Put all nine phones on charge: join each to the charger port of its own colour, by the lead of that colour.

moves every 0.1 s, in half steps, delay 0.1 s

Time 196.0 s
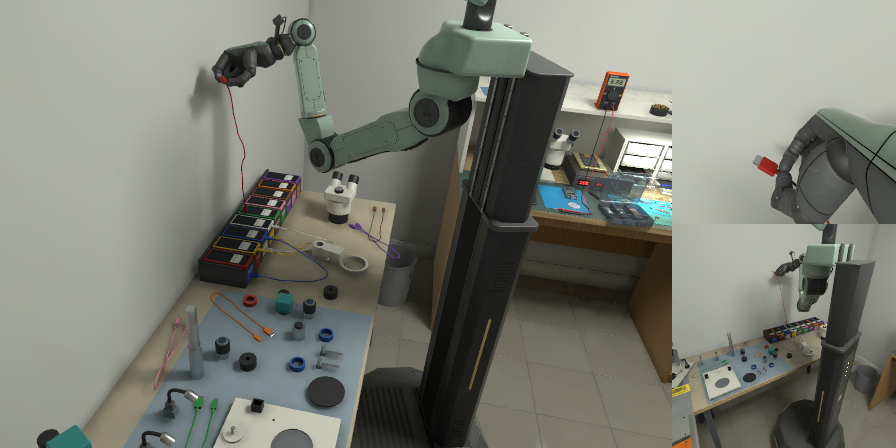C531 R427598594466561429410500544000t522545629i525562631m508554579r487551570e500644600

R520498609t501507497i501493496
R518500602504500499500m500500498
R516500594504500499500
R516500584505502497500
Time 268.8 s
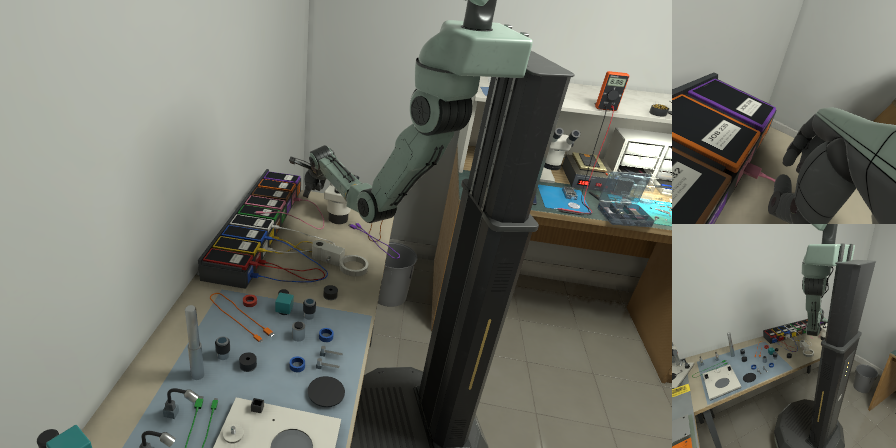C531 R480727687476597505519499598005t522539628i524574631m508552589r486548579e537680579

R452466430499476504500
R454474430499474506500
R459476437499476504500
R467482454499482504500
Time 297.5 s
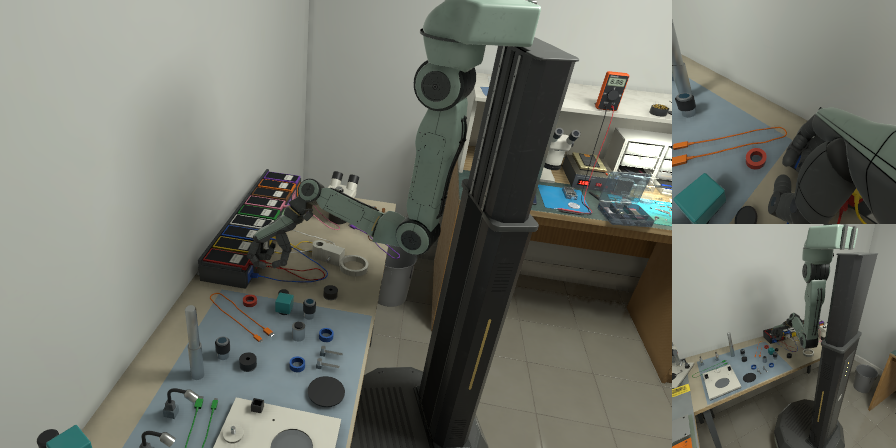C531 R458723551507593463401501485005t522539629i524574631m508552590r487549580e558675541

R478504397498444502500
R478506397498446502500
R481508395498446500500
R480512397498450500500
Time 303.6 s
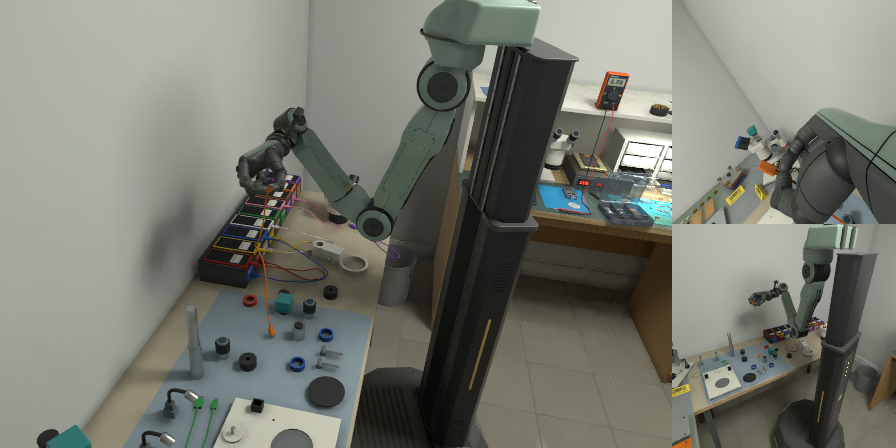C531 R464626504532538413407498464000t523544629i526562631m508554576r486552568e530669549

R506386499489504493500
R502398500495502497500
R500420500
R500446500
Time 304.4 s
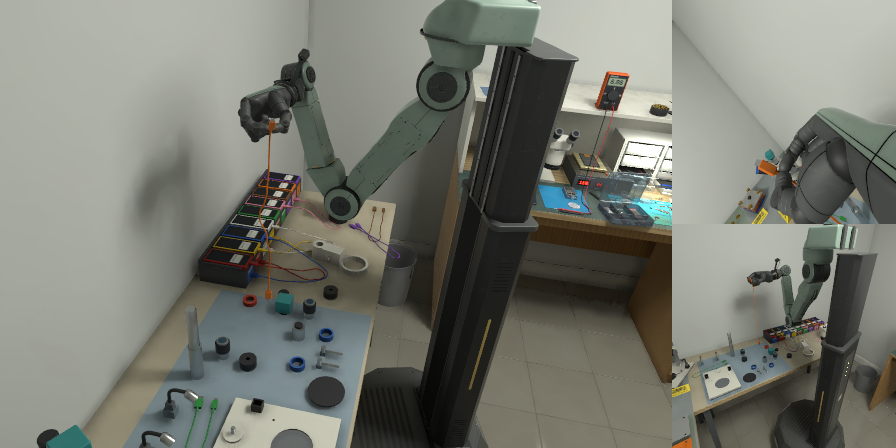C531 R465596503531532410405500468000t523544629i526562631m508554576r486552568e511660555

Rt500503498i500497498m500500502r500499502
Rm500499503
Rm500499504r500499503
Rr500499502
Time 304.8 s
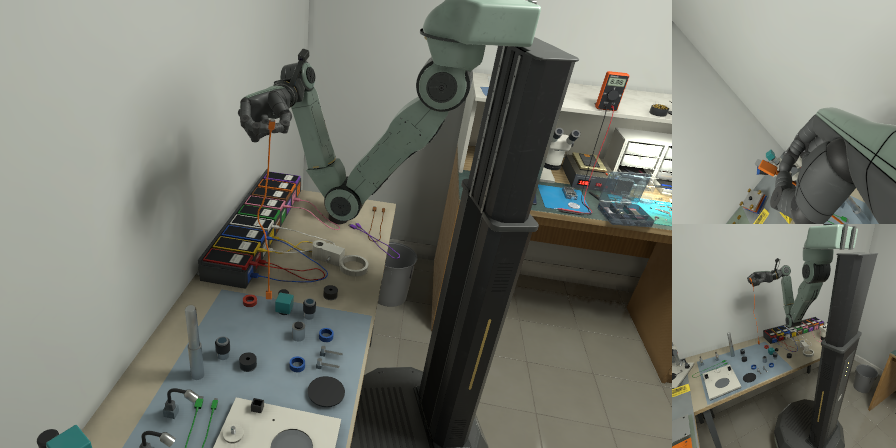C531 R465596503531531410405500468000t522544629i525562631m508553578r487551569e511660555

hold
hold
hold
hold
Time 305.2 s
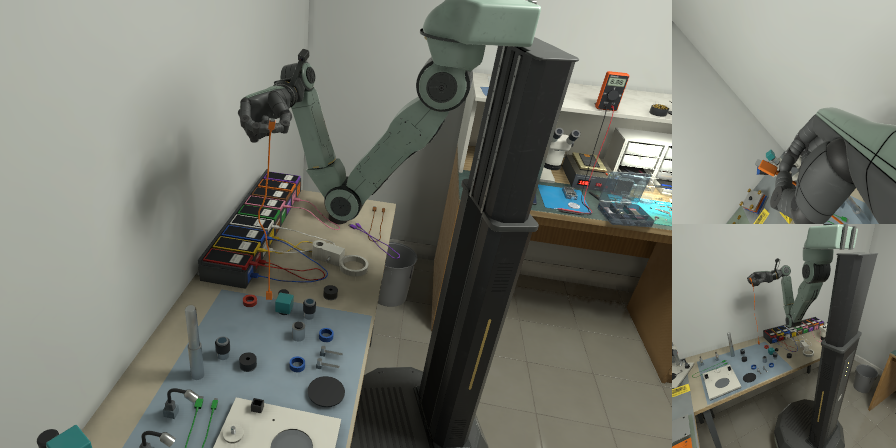C531 R465596503531531410405500468000t522544629i525562631m508553580r487550571e511660555

R499500504
R500500508
R498500516502504500500
R499500524502506500500
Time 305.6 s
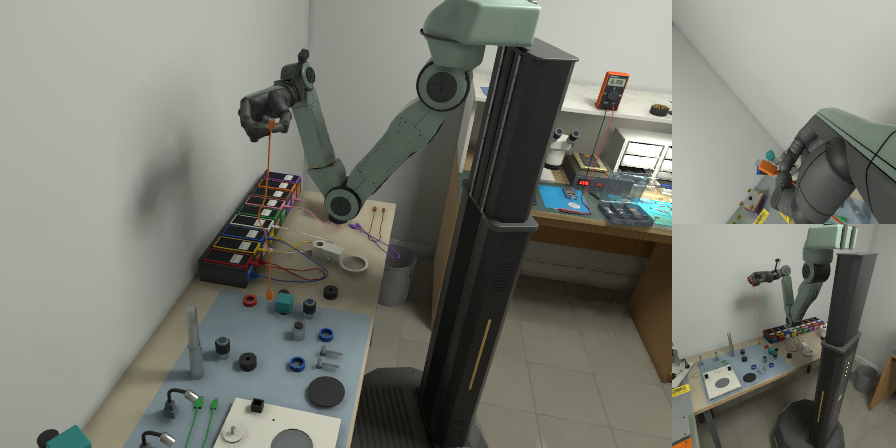C531 R465597505530531410405500468000t522544629i525562631m508553580r487550571e511660556

R498500534502506500500
R496500544502508500500
R493500556504510501500
R493500566504512501500
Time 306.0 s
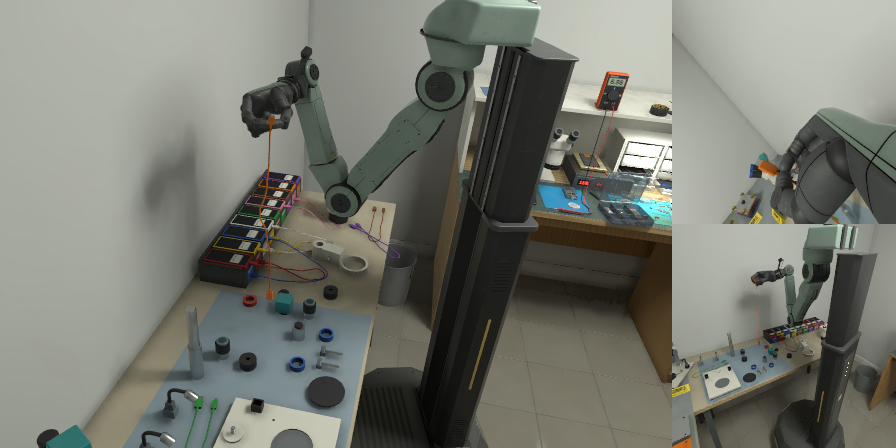C531 R464597512526532409404500473000t522544629i525562631m508553580r487550571e512660560

R493498576506516499500
R493498585506518499500t501504498i501496498
R490500596506520499500m500500499
R488500606506520501500t501505498i501495497m500501498r500501498
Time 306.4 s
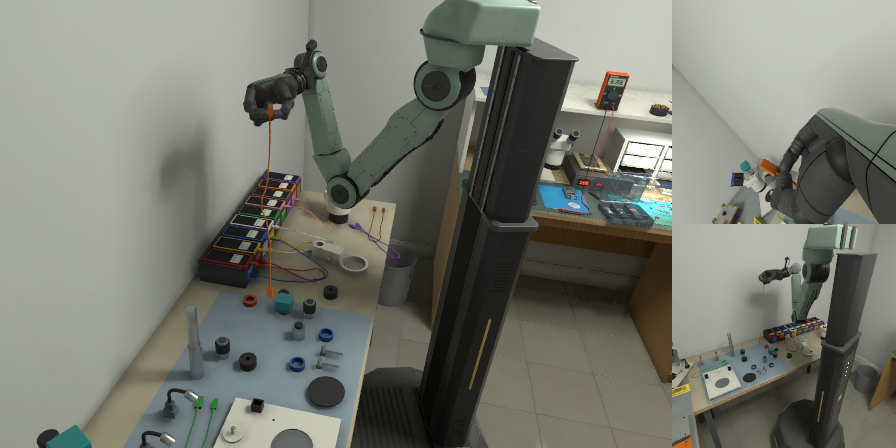C531 R462597531513536408401501487000t522544629i525562631m508553580r487550571e514658572

R488500614508522500500t501506497m500501497
R489500619508524500500i501494497r500501498
R489498623508524500500m500500498r500501498
R486500624509524498500i501494496
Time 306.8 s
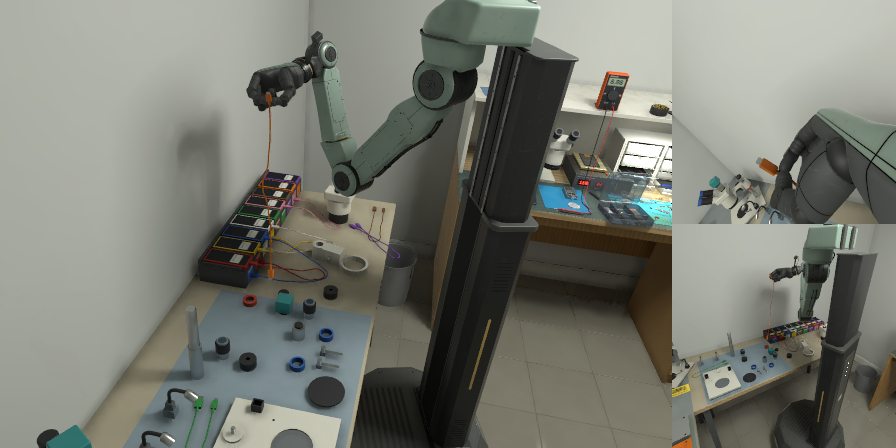C531 R458597557496541409400501504000t522544629i525562631m508554577r487551569e518653585

R486500624511526498500t501507497
R487500622510526500500
R487500622509526498500
R486500624509526498500
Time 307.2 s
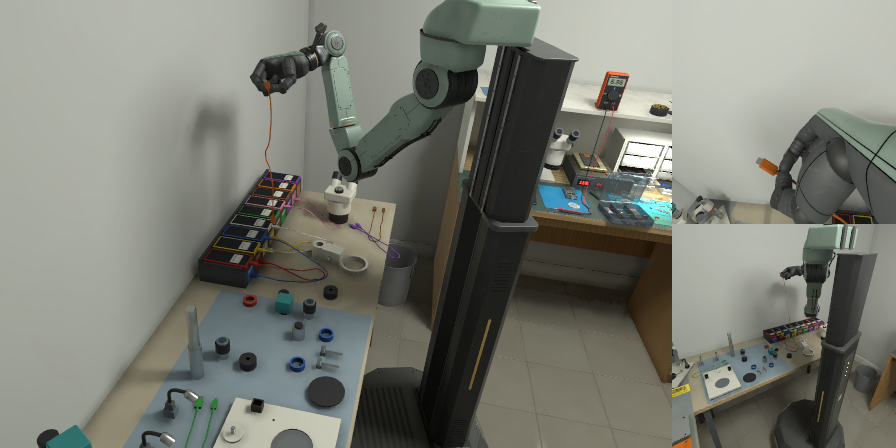C531 R455597585480547414403501523000t522544629i525562631m508554576r487552568e521648597

R486500624509526498500
R487500622509526498500
R485500622509526496500
R485500622509526496500
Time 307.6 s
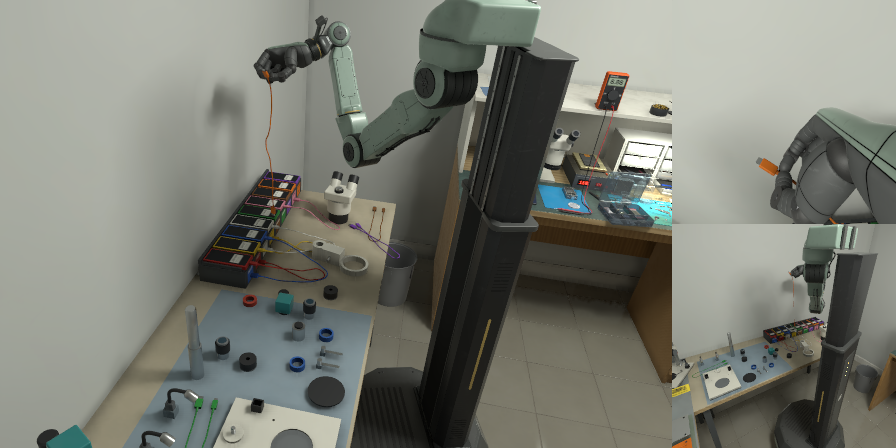C531 R451597613465552422409501541000t522544629i525562631m508554576r487552567e524641606

R485498622509526496500
R485498622507528495500
R484500624507528495500
R484500624509526496500
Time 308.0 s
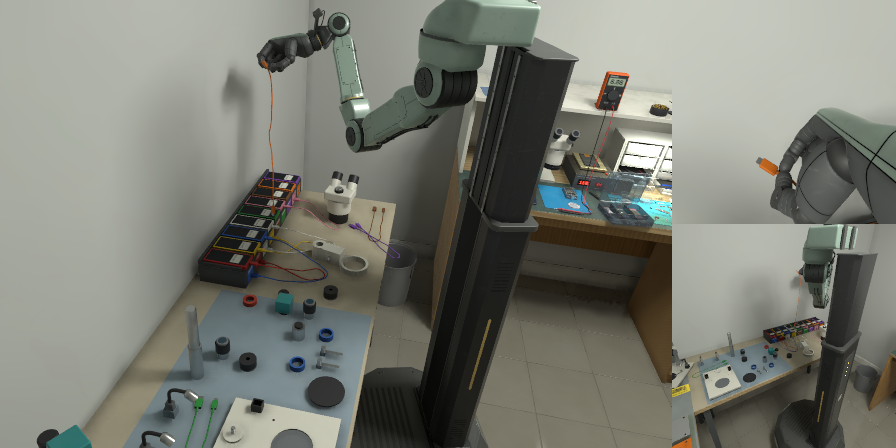C531 R448597640453557433419502558000t522544629i525562631m508554576r487552567e525632615

R487500622510526494500
R487500618510524492500
R488500616512522491500
R488498614513520489500
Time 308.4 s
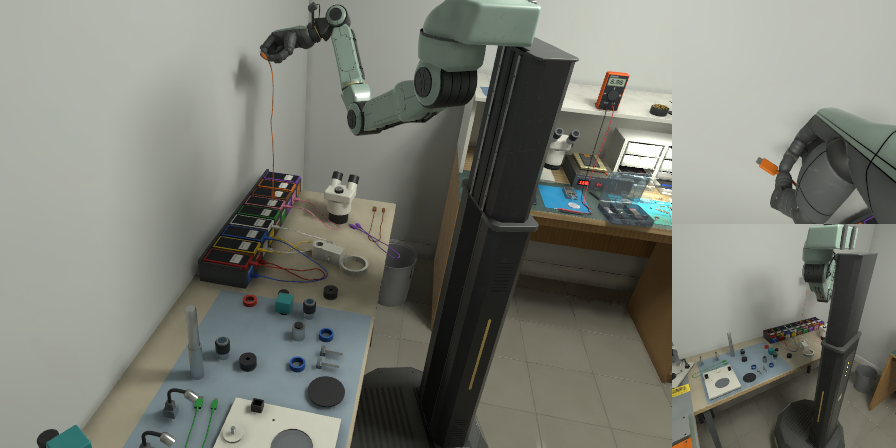C531 R445598668446564445429502571000t522544629i525562631m508554576r487552567e525620623

R490498606513518489500
R490500598513518489500
R490500590512514491500
R492498580510512490500
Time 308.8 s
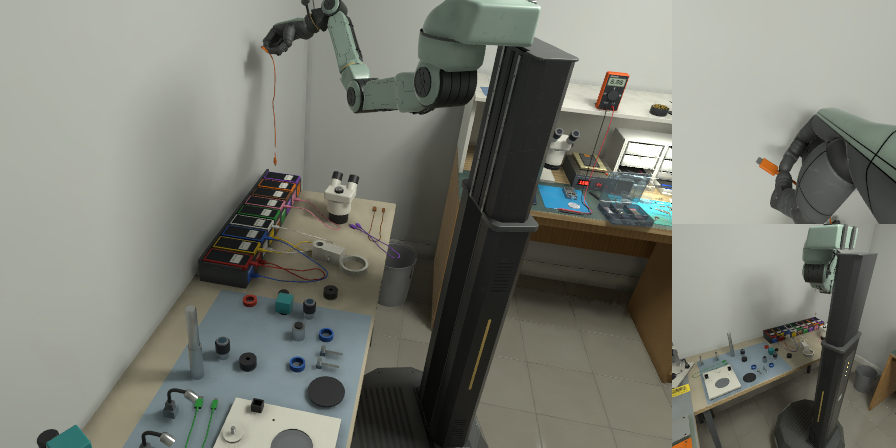C531 R443598692446572457439502579000t522544629i525562631m508554576r487552567e524604629

R493498568510510490500
R494498560510508490500
R495498550510506492500
R495498540508504492500
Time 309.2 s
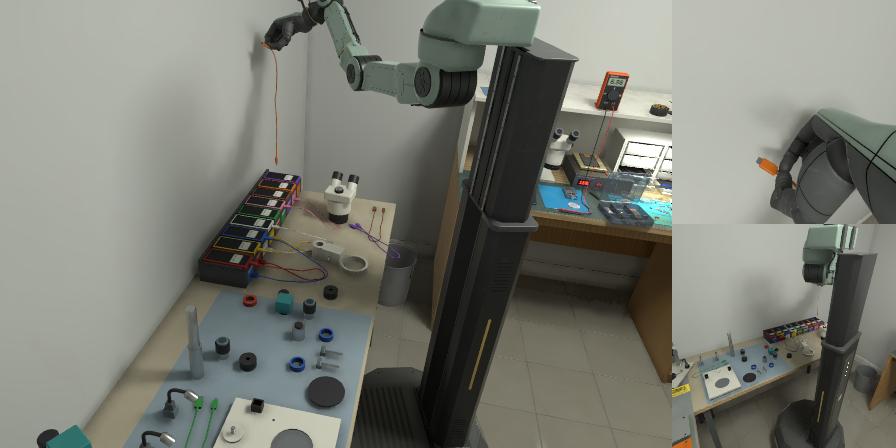C531 R443598707449578464443501582000t522544629i525562631m508554576r487552567e523589633

R495500530506502493500
R495500521505502495500
R495500513
R497498505t500506497i501495497
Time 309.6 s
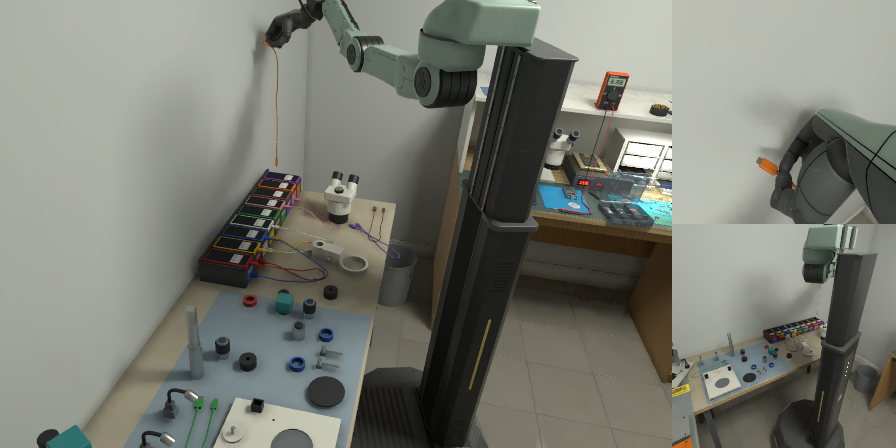C531 R443598714452581467444501583000t522544629i525562631m508554576r487552567e522579634

Rt500504498i501496498
Rt500503498i501497498m500500502r500499502
R498500500m500500503r500499503
Rm500499503r500499503
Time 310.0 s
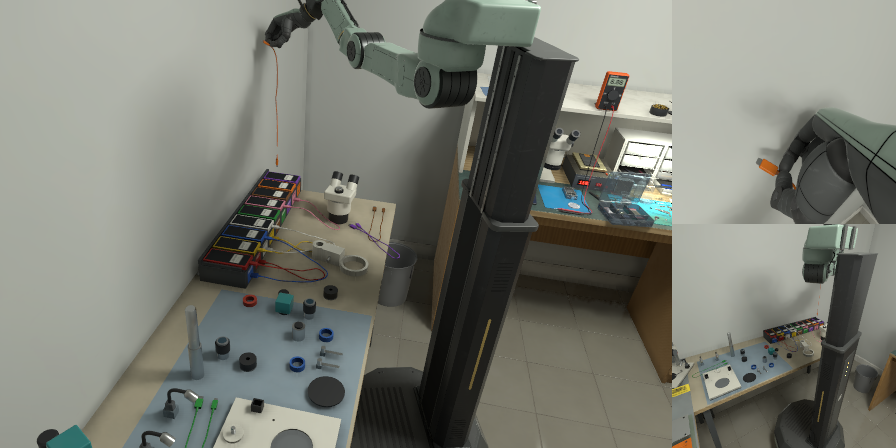C531 R443598714452582468444500583000t522544629i526562631m508554577r487551569e522579634

Rt500503499i500498498m500499502r500499502
Rt500503499i500498499
Rm500501500r500500499
Rt501504499i501497499m500501498r500501498
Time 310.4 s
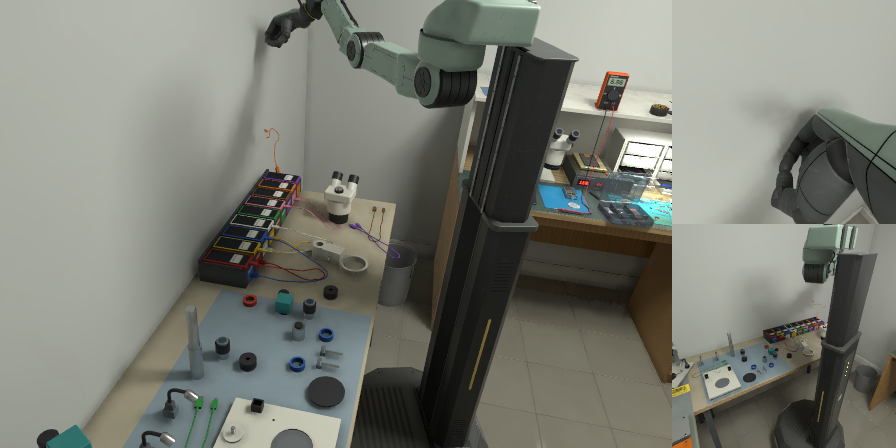C531 R442598714452582468444500583000t522546628i525561630m508553580r487550571e522578634

Ri501496498m500501497r500501498
Rt501505498r500501498
R500512498
R500532498t500501499i500499499m500500499
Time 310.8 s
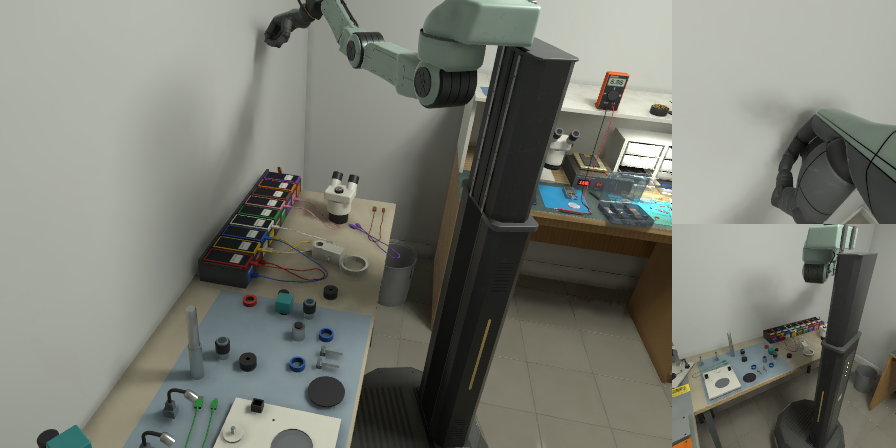C531 R442598714452582468444500583000t522547628i526561630m508554577r487551568e522580634

R501546488i500500499m500500502r500499501
R502548474m500499503r500499503
R502550466t500501500m500499504r500499504
R502552455m500499503r500499503
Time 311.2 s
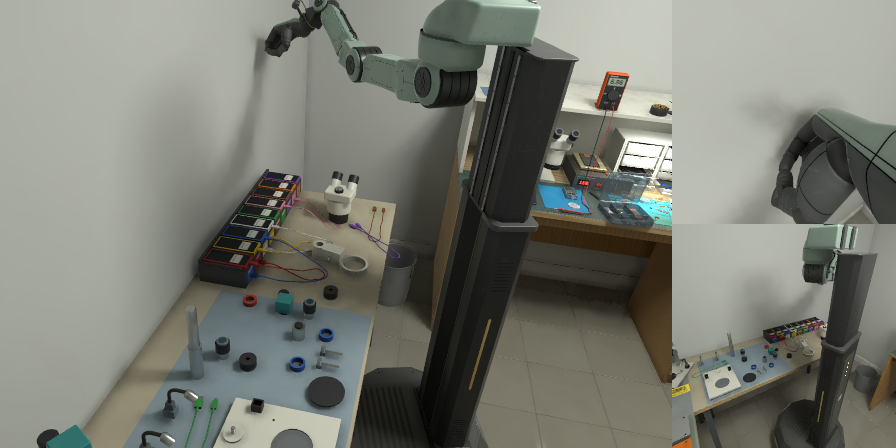C531 R443607712452582468444500583000t522546628i526562630m508553578r487551569e522591632

R504556446m500500502
R507562440
R518568440m500500501r500500501
R531574444
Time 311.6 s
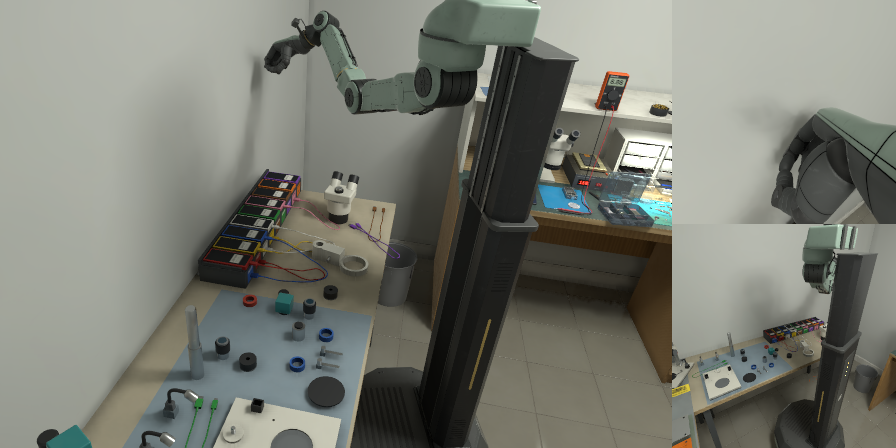C531 R444621699452582469445500583000t522546628i526562630m508553581r487550572e524619623

R551574454500498498500
R569570467501498496500i500498500
R581566477
R584564484500500498500i500498499
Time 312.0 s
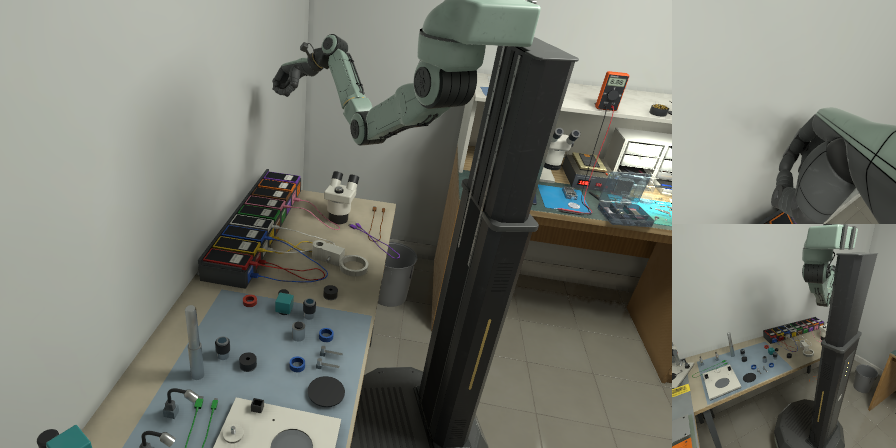C531 R456637689453583469445499583000t522546628i526562631m508553582r487550573e532637614

R583564486501500496500t500502499
R584564484501500496500
R581564479501500496500
R576568474501500496500
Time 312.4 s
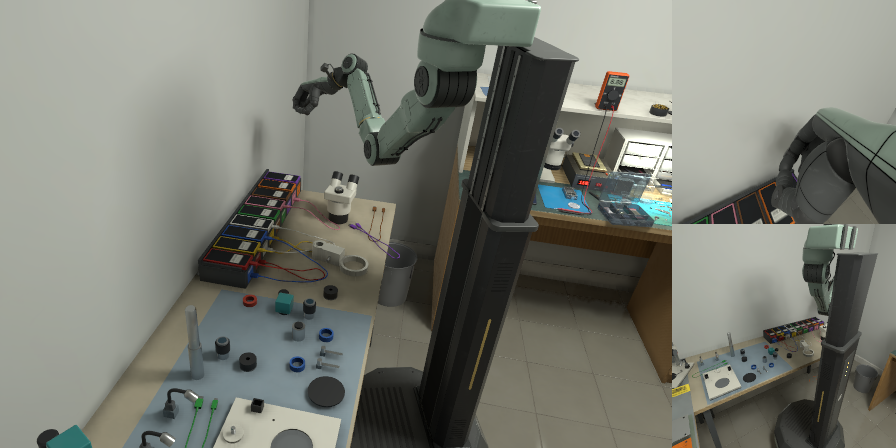C531 R475651686455584471445499584000t522546628i525562630m508553582r487550573e543648606

R565572466501500496500
R557576458501502496500
R548580449501502496500
R543580446501502496500
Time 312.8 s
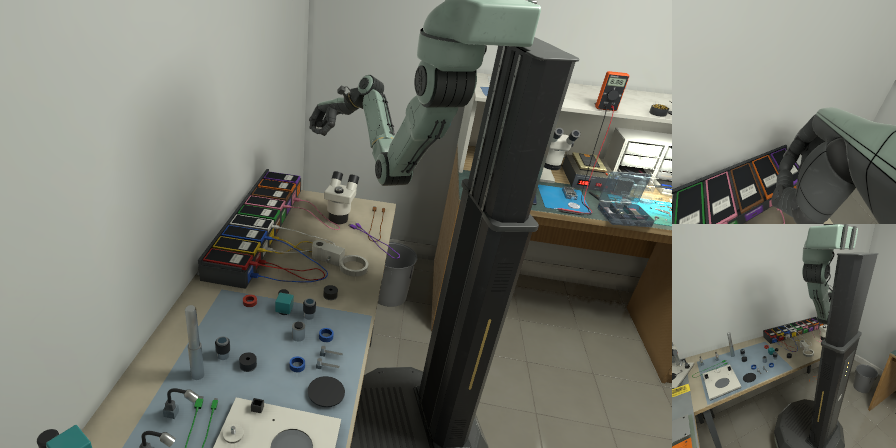C531 R489668677456586473447500584000t522546628i525562630m508553582r487550573e550660592

R541580446501502496500
R537580445501502494500
R525582442503504495500
R512584439503504495500
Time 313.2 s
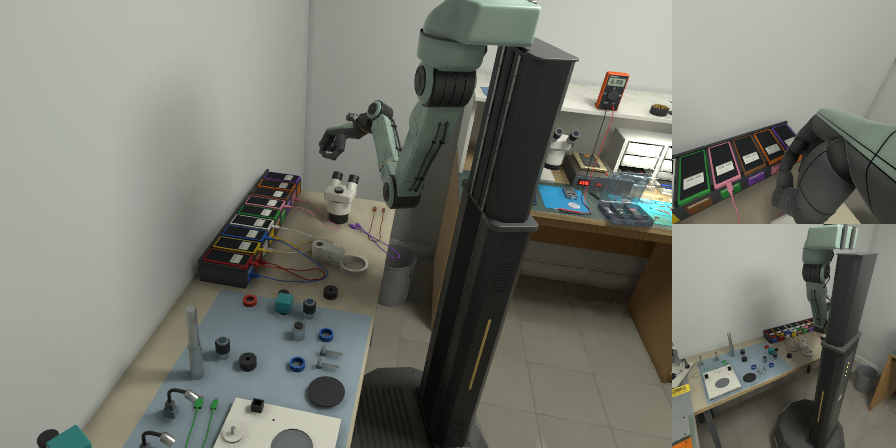C531 R497683667458587475448500585000t522546628i525562630m508553582r487550573e554667579

R496584438503504495500
R477580439504506493500t500501499i500499499
R453570456504508493500
R432558474502506492500
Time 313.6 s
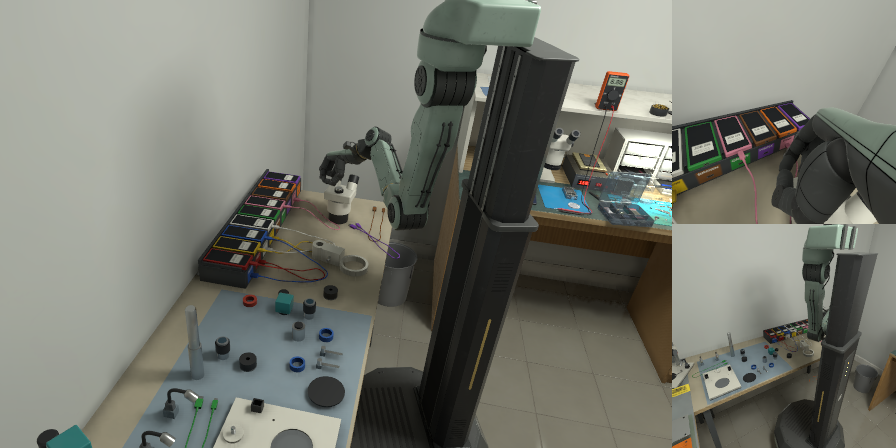C531 R495704652462590479452500588000t522546628i525562630m508553582r487550573e556673558

R421540496501506494500
R417522514503506497500t501502500
R417512520502506498500
R417508522502504498500
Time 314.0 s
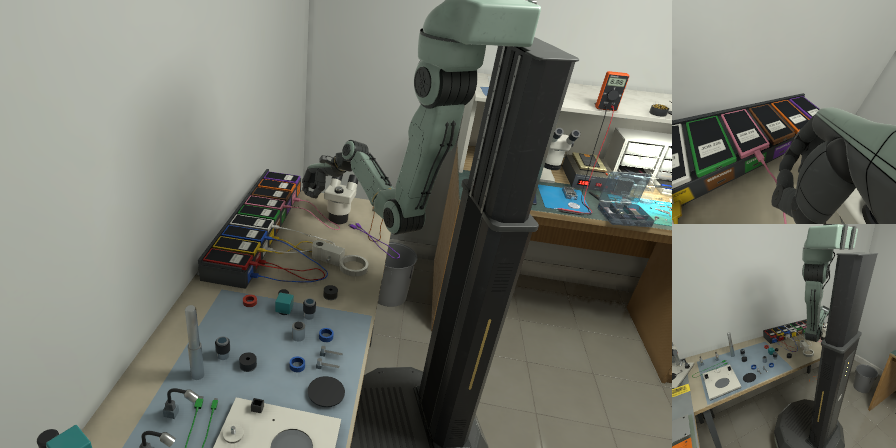C531 R478712652465592482456501590000t522546628i525562630m508553582r487550573e551672561

R417510522502504498500
R419512521502506498500
R428520519
R439528515
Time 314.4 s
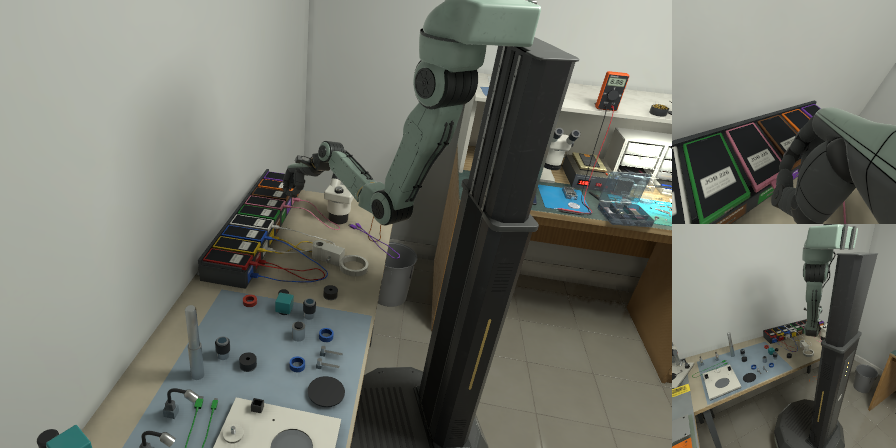C531 R460715657466593484459500591000t522547628i525562630m508553582r487550573e542669569

R454534512t500501499
R465536509
R481532504
R493524503
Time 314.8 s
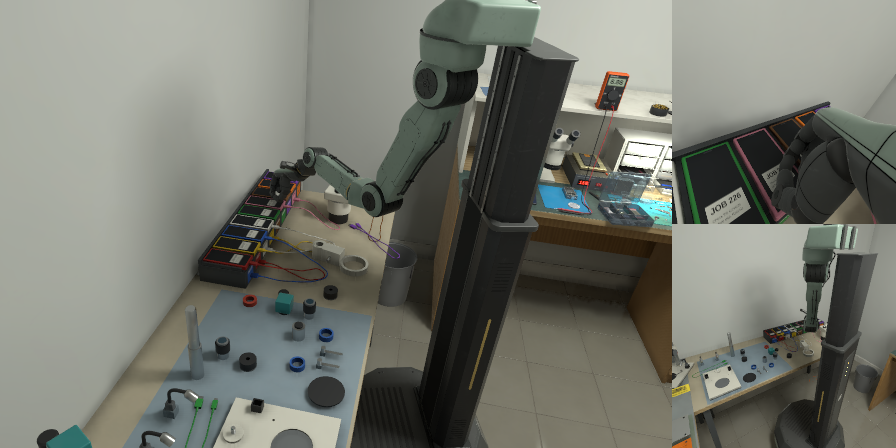C531 R450723659466593484459500591000t522546628i525562630m508553582r487550573e537666573

R500514502
hold
hold
hold
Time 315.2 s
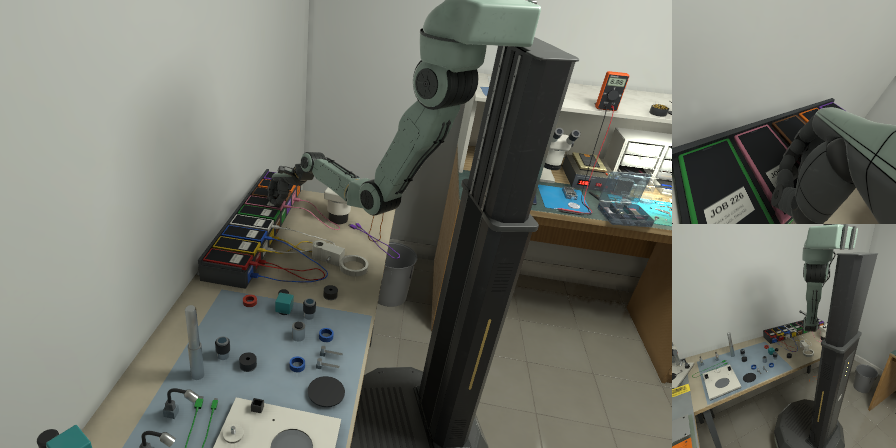C531 R450725659465593485459500591000t522546628i525562630m508553582r487550573e537666573

Rt500499500i500501500m500500502r500499502
Rt500495501i499507501m500499504r500499504
Rt500493501i498511501m500498505r500499506
Rt500493501i499510500m500499504
Rt500494501m500500503
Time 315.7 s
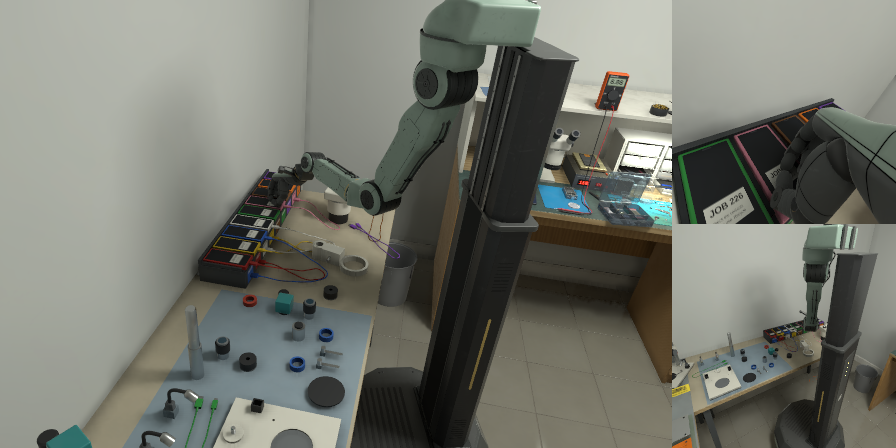C531 R450725659465593485459500591000t522542628i524570631m508551586r487548578e537666573

hold
Rt500497501m500501502
hold
hold
R500498498
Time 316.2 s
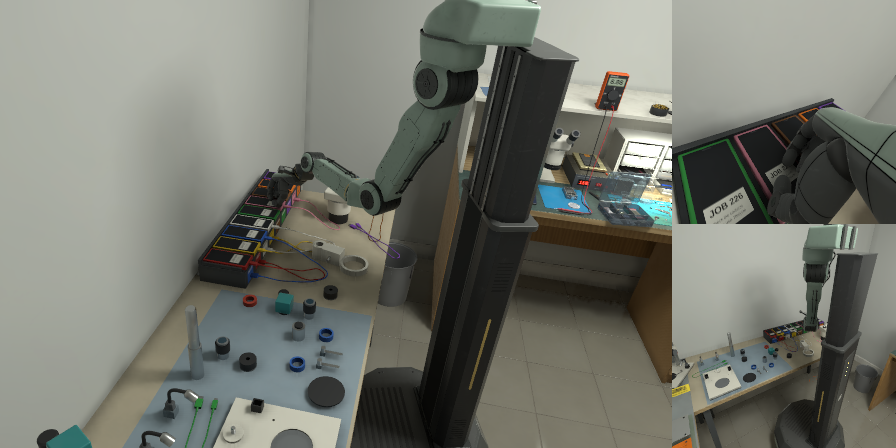C531 R450725659465593485459500591006t523538628i524574630m508552590r487549579e537666573

R500482498
R502464502500502498500
R512450517501506496500t500501500
R527442533499510496500t500502500
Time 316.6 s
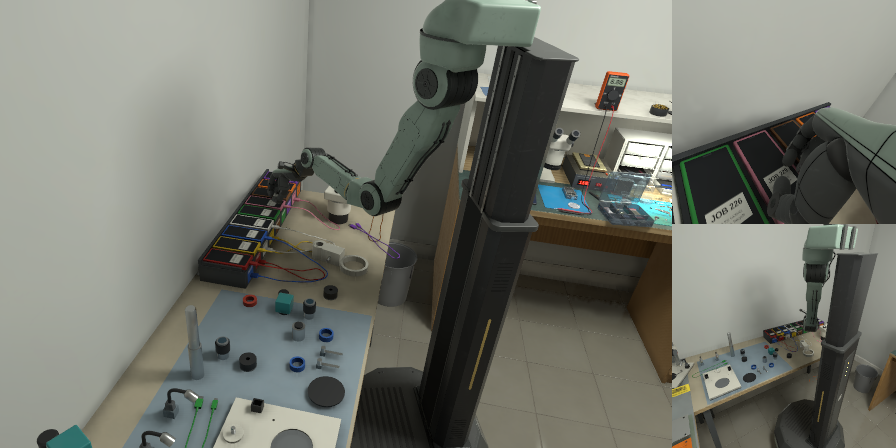C531 R451719661466593486461500592007t522537629i524574630m508552590r487548579e537666573

R542438551499514494500
R551438563500518492500
R555440566498520489500
R555442564498520489500
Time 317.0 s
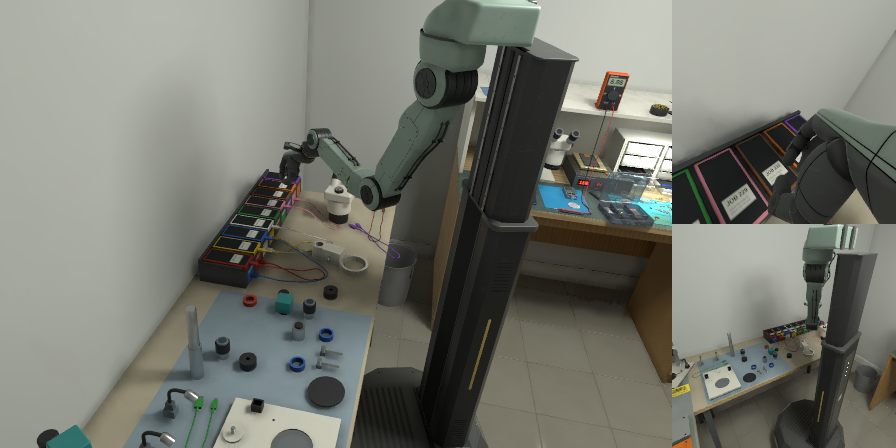C531 R462705673470595489474503596005t522539629i524574630m508552590r487549579e537664579

R553438565500520490500
R553438565500520490500
R555440564500520490500
R555442566500520490500
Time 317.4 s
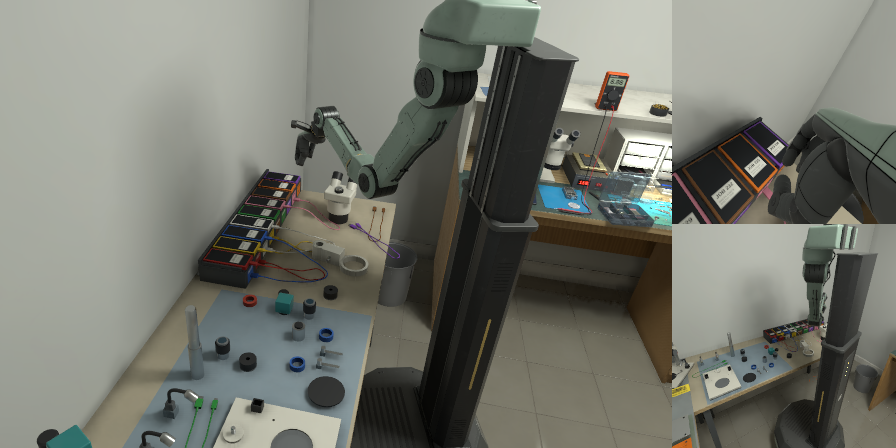C531 R475692688475597493489504599005t522539629i524574630m508552590r487548579e535659589

R553440565500520490500
R555440566500520490500
R555438566500520490500
R553438563500520490500
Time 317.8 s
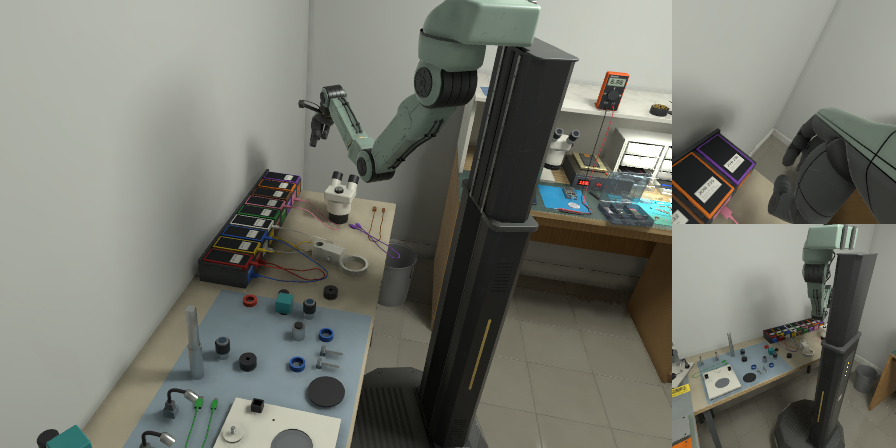C531 R487679703481598496505505600005t522539629i524574630m508552590r487549579e534650600

R553440563500520490500
R555440564501520488500
R553440565501520488500
R555440566500520490500
